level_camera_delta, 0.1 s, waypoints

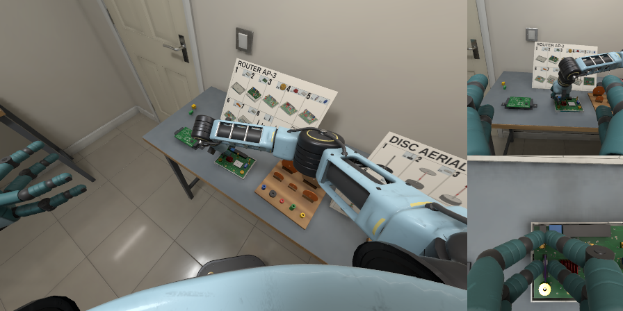R -30 556 435, 25 89 38, 84 0 -55, 0, tips 19 -7 130, 19 6 130, -19 9 131, -19 -9 131. L -339 276 168, 60 7 80, 80 -7 -59, 112, tips 19 66 131, 19 -66 131, -19 -66 131, -19 66 131. Base. Camera 1457, 0 81 58, 100 0 0

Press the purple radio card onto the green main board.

R499504500t500502499i500496498m500494497r500505498 L499500500501500500500 B500500500
